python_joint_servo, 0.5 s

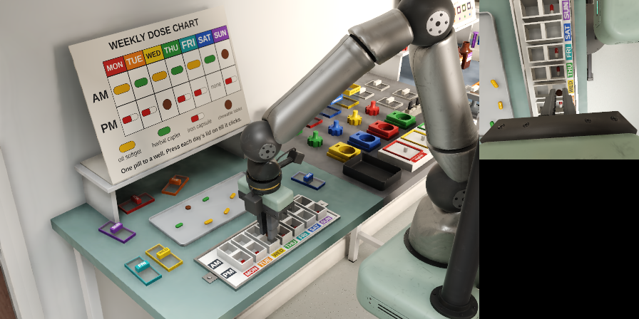R joints -48 14 10 118 -8 55 153, 269 326 900, 1 -12 -99, -100 -1 0, 12. Torso joints 419. Base. Camera -356 1006 1616, 62 -60 -51, -70 -72 -1
arm.servo_j([-0.840, 0.238, 0.178, 2.057, -0.136, 0.957, 2.663])
arm.gripper.move(0.012)
torso.move(0.419)
base.move(0.000, 0.000, 0.000)

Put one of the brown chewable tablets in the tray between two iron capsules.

arm.servo_j([-0.839, 0.249, 0.177, 2.062, -0.138, 0.941, 2.660])
arm.gripper.move(0.011)
